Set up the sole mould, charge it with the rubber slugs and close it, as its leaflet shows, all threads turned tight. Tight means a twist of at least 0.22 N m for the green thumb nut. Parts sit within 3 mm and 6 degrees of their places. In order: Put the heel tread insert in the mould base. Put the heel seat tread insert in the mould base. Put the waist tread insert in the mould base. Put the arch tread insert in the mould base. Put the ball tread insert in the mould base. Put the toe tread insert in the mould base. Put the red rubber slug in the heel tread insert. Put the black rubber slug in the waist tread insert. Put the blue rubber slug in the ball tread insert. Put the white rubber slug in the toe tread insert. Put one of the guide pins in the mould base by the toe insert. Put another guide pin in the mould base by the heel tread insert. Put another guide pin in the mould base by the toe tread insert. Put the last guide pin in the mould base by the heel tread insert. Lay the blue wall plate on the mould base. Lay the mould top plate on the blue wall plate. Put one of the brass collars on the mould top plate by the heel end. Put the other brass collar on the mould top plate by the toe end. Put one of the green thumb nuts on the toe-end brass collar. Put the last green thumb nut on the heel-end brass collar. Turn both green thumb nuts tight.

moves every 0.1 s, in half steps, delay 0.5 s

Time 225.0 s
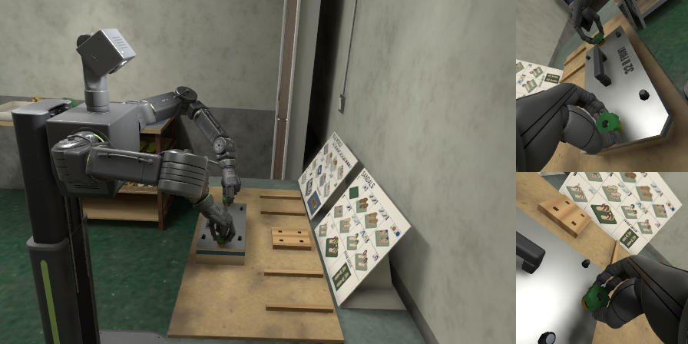C521 R482653506500600501599500484019t505524603i522555605m501555604r492535547l482534543e465574443 L481653575500600502473498596025t519479604i518439606m506443605r492465548l482466544e428577644

Ri494482492 Lt487469485i497523492m501518493
hold
R496496500500506500500 Lt484469484m501516493
hold
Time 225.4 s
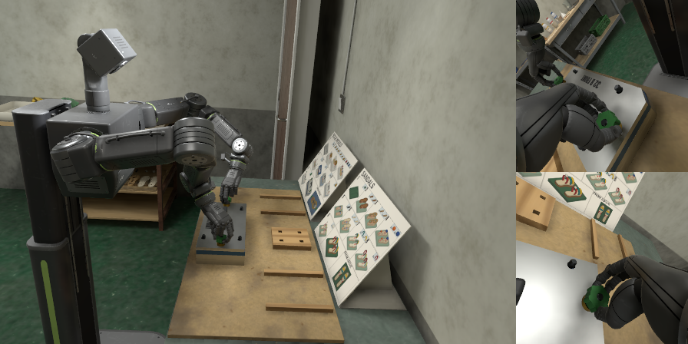C521 R482653506500600500583500445018t503525602i523555605m504556605r492536547l482535543e467562461 L481653575501600500545499590020t524475603i521441606m503445604r492464547l482465543e440580636

hold
Rt519524492i497486495m501487495 Lt491475489i497515495m501512495
Rt506507499i499496499m501496499 Lt495493498i499504499m501504499
Rt500499500i500501500m500501500 Lt500501500i500499500m500499500
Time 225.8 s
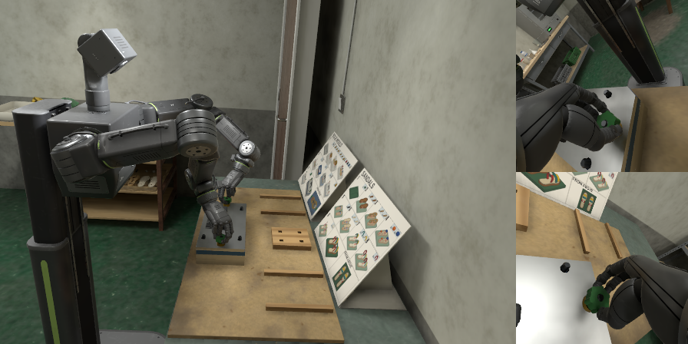C521 R482653506500600500573500432018t500525602i521555605m503557605r492536547l482535543e467560467 L481653575500600500568500573017t525475603i521444605m503446604r492464547l482465543e445580632

Rt500499500i499502500 Lt499502500i500499500m500499500
Rt501498500i499502500m499501500 Lt498503501i500499500m500499500
R496498498t501497500i499503500m499502500 Lt498503501i500499500m500499500
Rt504492501i499506500m500506500r500500501l500500501 Lt495509501i500495500m501494500r500500501l500500501
Rt510485502i500514500m501513500r500498503l500499503 Lt491516500i499489499m501486499r500500503l500501503
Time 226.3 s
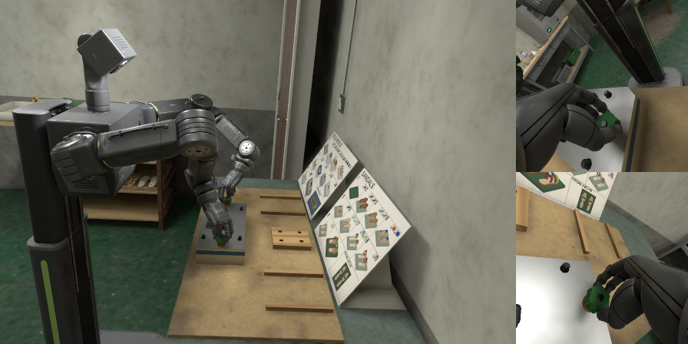C521 R482653506501600500573499432018t500525602i522555605m503557605r492536547l482535543e467560467 L481653575500600499568500573017t526474603i521443605m503446605r492464547l482465543e445580632

Rt514484503i499514500m502510500r500497504l501498505 Lt486517500i499488499m503484499r500501503l500501502
Rt510492502i498508500m502504500r500499504l500499503 Lt490509500i499495499m503486499r500502505l501502504
Rt505499501i498500500m502499500r500500503 Lt495501500i499500500m502498500r500501503l500500503
Ri499497500r500500502l500500501 Lm500503501r500500503l500500503
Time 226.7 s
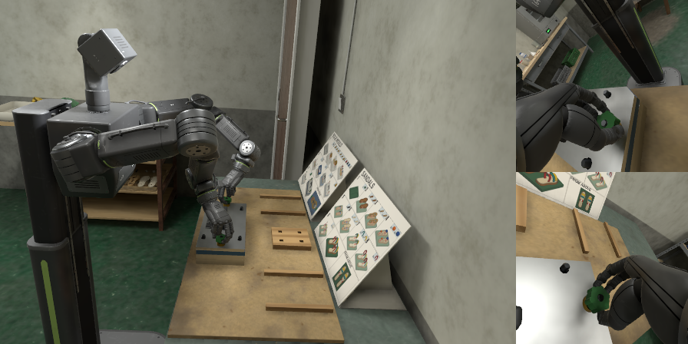C521 R482653507500600500572499431024t498523601i522558605m502560605r492536547l482535543e467560467 L481653575501600499569500572023t526477603i521440606m503443605r492464547l482465543e445580632

R498494498i500497500r500500502 L498494498r500500503l500500502
R498476498l500500501e490470506 L498474498r500500502
R498452494500496500500r500500502l500500501e480442502 L498452502500496500500m500501500
R502432478500482500500l500500501e468424475 L500436514500480500500r500500501l500500501
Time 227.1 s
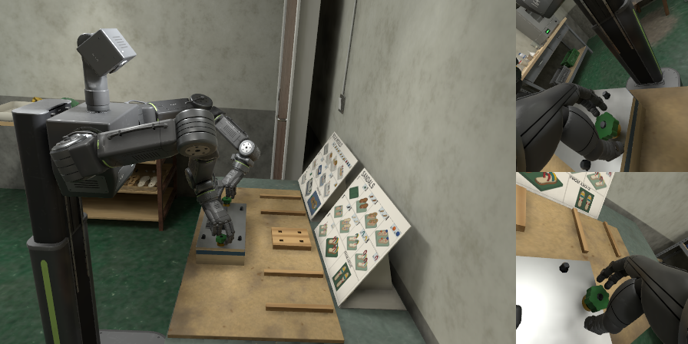C521 R482653507500600500572499430051t511507604i521572605m504570605r492534551l482534547e467560467 L480653575500600500569500572052t514493604i520429605m505428604r492465551l482466546e445580632

R507424456500466500500r500500502l501499502e459424435 L502430528500460500500
R511430430500446500500e448434391 L503440542500442500500
R515438412500432500500e437454351 L505452550500430500500
R516446402500424500500e423486319 L507464554500424500500
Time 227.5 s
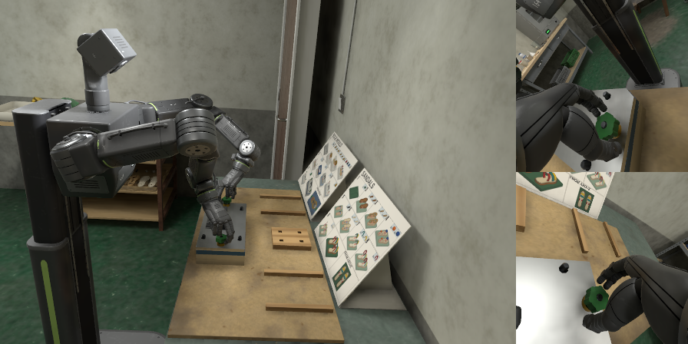C521 R482652507500600500572500430047t512509605i520569605m505569605r492534553l482534548e467559467 L480652575500600500569500572047t513491604i520431605m505431605r492466555l482467549e445580632

R516450402500422500500e407524298 L507468556500420500500
R516454406500424500500e395552304 L507470556500420500500
R513460418500434500500e395564334 L507470558500420500500
R509472444500456498500e424550395 L507468558500420500500
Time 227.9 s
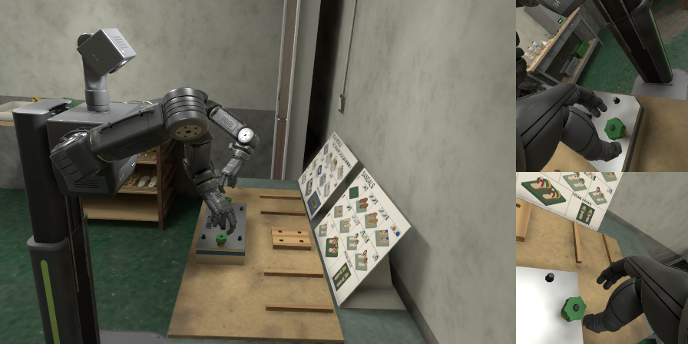C521 R483641501500600500582500442047t512509605i520569605m505569605r492534555l482533550e461546459 L481642579500600500556500583047t513491604i520431605m505431605r492466555l482467550e438576637

R503486470 L507470560500420500500
R500494490498492498500 L509470560500420500500
L509472556500426500500
L505480538500450500500
